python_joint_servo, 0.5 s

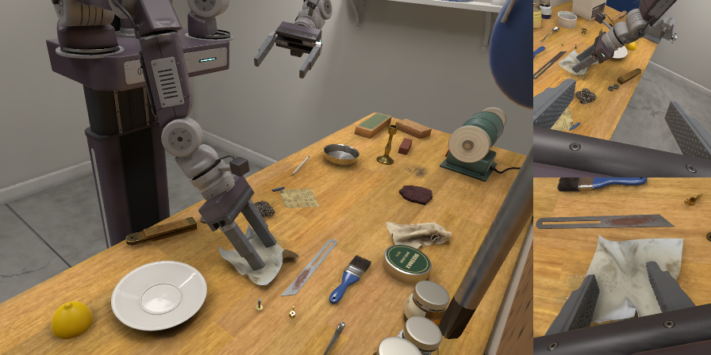R joints 9 74 85 127 22 27, 611 -193 918, 58 22 -79, 35 -94 0, 60. L joints 32 35 124 64 72 26, 382 123 1180, 21 -87 -44, -96 -27 8, 110. Torso joints 835. Camera 949 -640 1395, -53 69 -49, 77 63 6
right.servo_j([0.156, 1.298, 1.483, 2.209, 0.388, 0.479])
right.gripper.move(0.060)
left.servo_j([0.554, 0.610, 2.165, 1.116, 1.258, 0.459])
left.gripper.move(0.110)
torso.move(0.835)

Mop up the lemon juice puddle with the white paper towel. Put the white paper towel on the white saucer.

right.servo_j([0.061, 1.302, 1.479, 2.349, 0.363, 0.423])
left.servo_j([0.555, 0.609, 2.165, 1.115, 1.259, 0.460])
